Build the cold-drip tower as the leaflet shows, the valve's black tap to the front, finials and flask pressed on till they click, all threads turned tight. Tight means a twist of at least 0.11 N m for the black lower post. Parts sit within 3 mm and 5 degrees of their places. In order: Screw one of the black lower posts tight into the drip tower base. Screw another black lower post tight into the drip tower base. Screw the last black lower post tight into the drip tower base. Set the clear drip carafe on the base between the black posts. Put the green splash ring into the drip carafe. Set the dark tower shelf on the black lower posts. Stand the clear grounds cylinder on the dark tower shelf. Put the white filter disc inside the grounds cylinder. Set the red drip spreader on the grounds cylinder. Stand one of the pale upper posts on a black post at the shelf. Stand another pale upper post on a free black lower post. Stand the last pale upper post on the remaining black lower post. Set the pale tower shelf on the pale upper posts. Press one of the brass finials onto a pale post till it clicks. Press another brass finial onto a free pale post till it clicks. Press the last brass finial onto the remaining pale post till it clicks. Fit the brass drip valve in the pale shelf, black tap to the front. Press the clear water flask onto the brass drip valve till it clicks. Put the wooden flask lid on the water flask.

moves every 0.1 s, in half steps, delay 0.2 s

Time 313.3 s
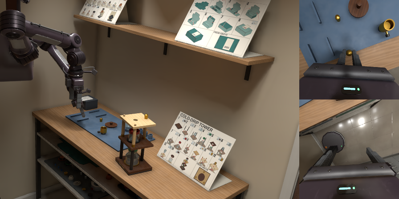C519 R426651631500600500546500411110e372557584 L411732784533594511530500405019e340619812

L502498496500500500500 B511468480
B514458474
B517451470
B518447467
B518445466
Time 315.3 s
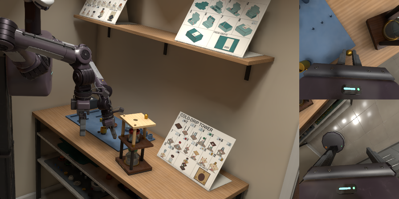C519 R448651561500600500522500403110e384557528 L471732713534594502506500400019e409619758

hold
L493476495
L491452479500502500500
L485436458500506500500
L476430438500508500500e512474499
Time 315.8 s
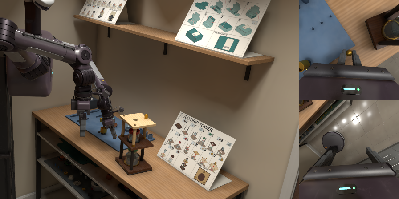C519 R448651561500600500522500403110e384557528 L471728712535594502506500400019e408617759

L473430429500510500500e523476487
L475432422500510500500e528482483
L478434420500512500500e535484474
L484434417500512500500e544484462
L494436418500512500500e549482454
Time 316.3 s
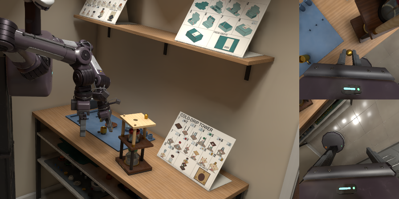C519 R448651560500600500522500403110e384557528 L465712696535594499498500400019e412612758

L504434419500514500500e550478448
L517434423500514500500e548474448
L530432428500514500500
L545432438500514500500
L556436447500512500500
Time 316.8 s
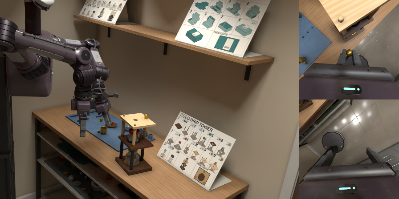C519 R448651560500600500522500403110e384557528 L466692671534594495484500401019e426604743

L567440454500512500500
L576444459500512500500
L580450464498512500500e522472451
L579460468498512498500e522474447
L568476476500510498500
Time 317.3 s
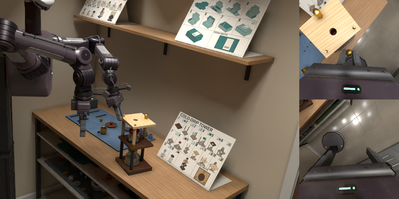C519 R448651560500600500523500403110e384557528 L485676657533594491473500404019e434596729

L552494484500508498500
L531510492
L510520499
L500514502
hold
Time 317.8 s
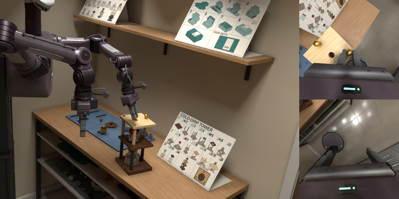C519 R448651560500600500522500403110e384558529 L500673651532594488466500406019e437596721

hold
hold
hold
L498502502
L498504502
L498506500
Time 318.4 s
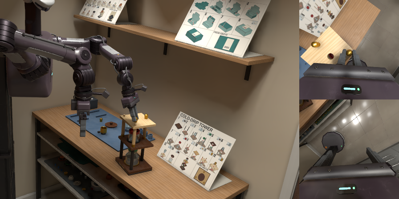C519 R448651560500600500522500403110e384558529 L500675651533594488466500406019e437597721

L496508500
L496508502
L496508502
L498508502
L498508500
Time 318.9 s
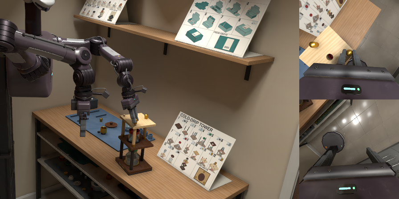C519 R448651560500600500522500403110e384558529 L500677651532594488466500406019e437598720

L496508500
L496508502
L496504502500502500500
hold
hold
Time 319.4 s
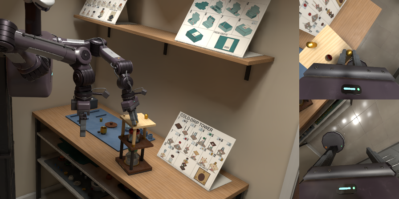C519 R448651560500600500522500403110e384558529 L500679651533594488466500406019e437599720

hold
L496506502
L496512502
L496516502
L494520503
L495524505
L497528504
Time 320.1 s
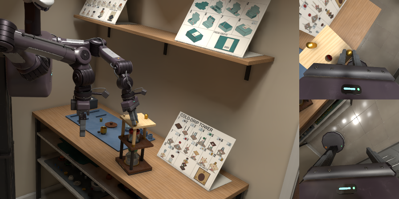C519 R447651560500600500522500403110e384558528 L500680651533593488466500406019e437599720

L497530504
L495534505
hold
hold
hold
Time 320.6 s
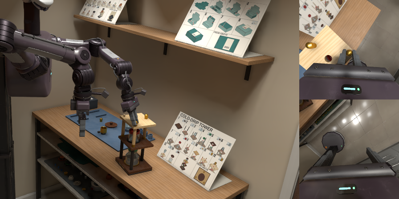C519 R447651560500600500522500403110e385558528 L500680651535593487465500406019e437600720

L493522507
L493514505
L495506505
L495498505502500504516
hold
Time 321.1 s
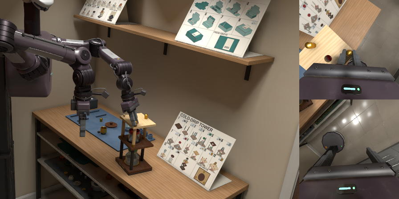C519 R448651560500600500522500403110e384558528 L500680651533593487465500406019e437600720

hold
hold
hold
hold
L498498500
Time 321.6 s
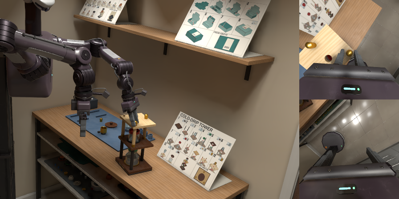C519 R448651560500600500522500403110e384558529 L500680651532594488465500406035e437600720

hold
hold
L496498502
hold
hold
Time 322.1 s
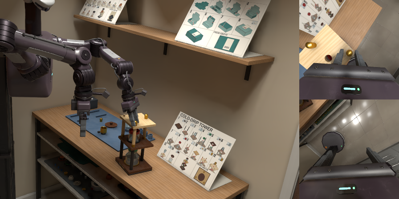C519 R448651560500600500522500403110e384558529 L500680651532594488465500406035e437600720

hold
Re514492496 L496472500
L496446502500498500503
L493434513
L487438528500494500500
L478454553500488500500
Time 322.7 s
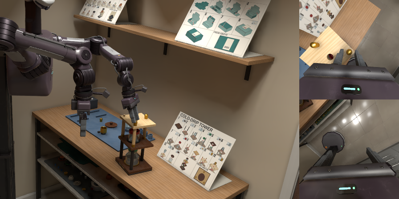C519 R448651560500600500522500403110e384556528 L500674651532594488466500406035e437596720

L467478577500482500500
L461502593500478500500e468500570
L460520602500476500500e462510573
L460532602500476500500e460516569
L457540598500476500500e456518566
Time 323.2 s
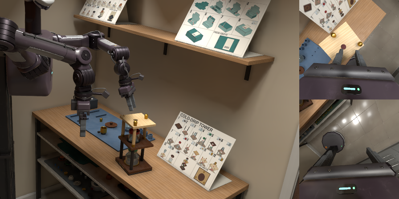C519 R448651561500600500523500403110e384556528 L493666670534594494481500402038e429593739

L459542596500478500500
L459542598500478500500
L459542598500476500500
L457544598500476500500
L457544598500478500500e437510548
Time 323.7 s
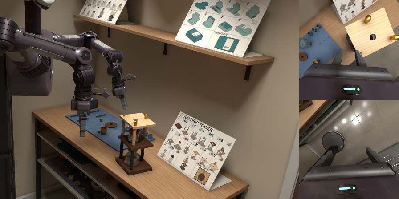C519 R448651560500600500522500403110e384556528 L483677697535594501503500400038e414599757

L459542598500478500500
L461540597500476500500
L459542598500476500500
L457544598500478500500
L459542596500478500500
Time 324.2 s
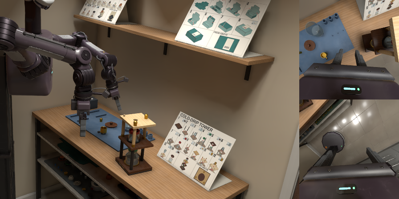C519 R448651561500600500522500403110e385556528 L472689724533594509525500403038e396603769

L459542596500476500500
L459542596500476500500e451502512
L459542596500478500500e453498512
L459540596500478500500
L459542596500476500500
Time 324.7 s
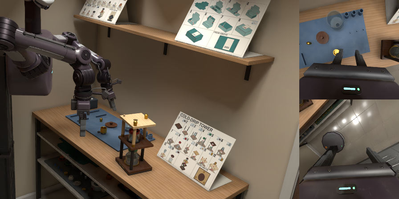C519 R448651561500600500523500403110e385557528 L461702751530594515546500411038e379604774

L459542596502476500500
L457542596502478500500
L459542596500478500500
L461544593500478500500
L459548592500476500500e502506500
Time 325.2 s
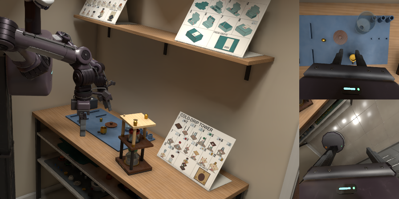C519 R448651561500600500522500403110e385557528 L451714778526594522564500423038e371606775

L460552589500478498500
L466552585500480498500
L466558571500482500500
L474556553502486500500
L484546532502492500500
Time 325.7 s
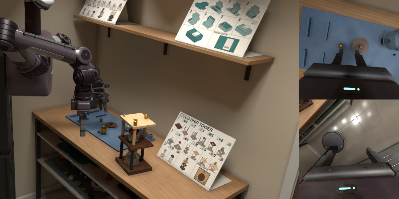C519 R448651561500600500522500403110e384557528 L441728803521594526578500438038e373611774

L492532513
L496516502500498500500
hold
hold
hold
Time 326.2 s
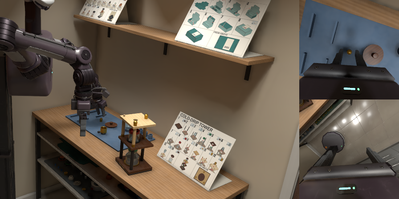C519 R448651561500600500522500403110e384557528 L438738809520594528582500443038e377615773

hold
hold
L500496498
L502496496
hold
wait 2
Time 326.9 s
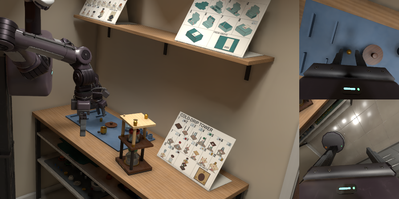C519 R448651561500600500522500403110e384557528 L438738809519594528582500443038e377615773

L496510498
L496524497
L496534497
L498534498
L498528498
L500518498
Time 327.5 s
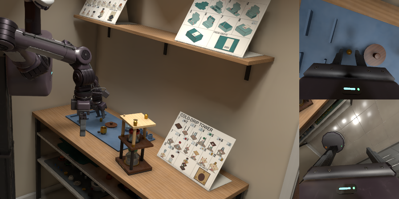C519 R448651561500600500522500403110e384557528 L438743808519594528582500443038e380620771

L498508498
hold
hold
L498498498500500500462
hold
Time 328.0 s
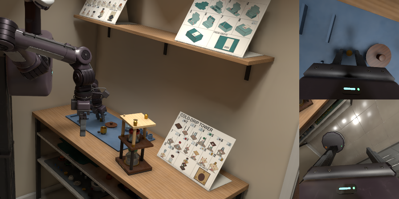C519 R448651561500600500522500403110e384557528 L438747808520594528582500443038e382622770

hold
L500500500
hold
hold
hold
hold
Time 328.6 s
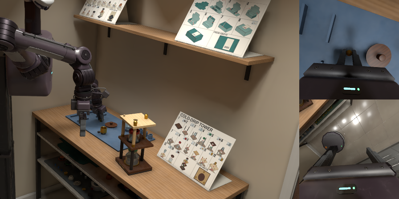C519 R448651561500600500523500403110e384557528 L438747808519594528582500443019e382622770

L500480496e497482504
L503460490500502500500e487470512
L510444469500508500500e474460515
L519434441500516498500e472458517
L525432422500520500500
L530438414500522500500
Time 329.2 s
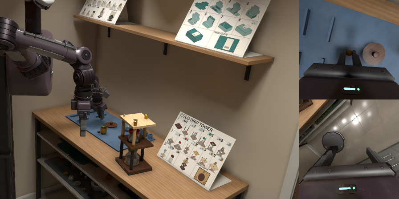C519 R448651561500600500522500403110e385557528 L440738803521594527579500439019e377613773

L534444411500524500500
L533446409500524500500
L533448407500524500500
L533448407500524500500
L531448408500524500500e518486500
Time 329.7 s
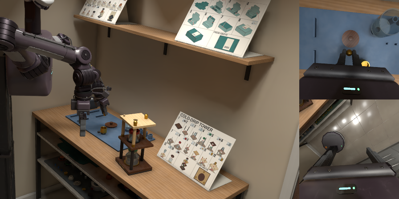C519 R448651561500600500522500403110e385557528 L449722779526594522564500423019e373608775

L531448408500524500500
L533450407500524500500
L533450405500524500500
L533448407500524500500
L533448407500524500500e551490490
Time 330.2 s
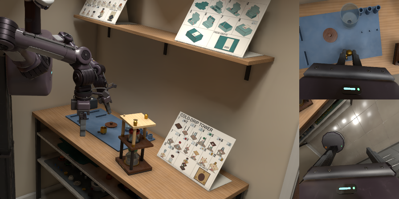C519 R448651561500600500522500403110e385557528 L458708754531594515545500411019e379606774

L531448408500524500500
L531448408500524500500
L531450408500524500500
L531450408500524500500e567486472
L531448406500524500500e570482465
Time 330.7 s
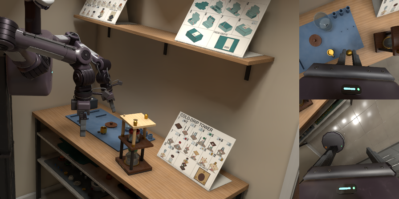C519 R448651561500600500522500403110e385557528 L467694728534594508523500403019e393603770

L531448406500524500500e568484466
L531450408498524500500e566480462
L531450408498526500500
L529452408500526500500
L529456410500524500500
